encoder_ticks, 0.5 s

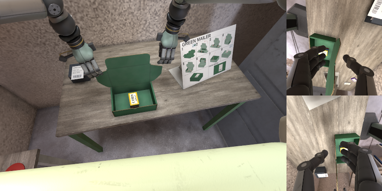R joints 111 22 -126 76 -60 32 -38, 633 -155 1060, -3 16 -99, -100 -9 2, 34, tips 0 -26 145, 23 25 146, 0 25 147, -23 25 146. L joints 109 34 -117 90 -65 21 -19, 589 181 1057, 0 -16 -99, 97 23 -3, 46, tips 0 33 145, 23 -31 147, 0 -31 147, -23 -31 147. Torso joints 828. Base. Head -6 58. Camera 125 -6 1540, 52 -5 -85, -10 -100 0
3315,2299,610,2914,1371,2416,1610,34,0,-26,145,23,25,146,0,25,147,-23,25,146,3293,2432,713,3076,1306,2284,1832,46,0,33,145,23,-31,147,0,-31,147,-23,-31,147,828,0,0,2048,1983,2712

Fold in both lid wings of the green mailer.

3315,2299,610,2915,1370,2416,1611,34,0,-27,145,23,25,147,0,25,147,-23,25,146,3305,2428,688,3029,1313,2326,1672,35,0,27,145,23,-25,147,0,-26,147,-23,-25,147,828,0,0,2048,1981,2712
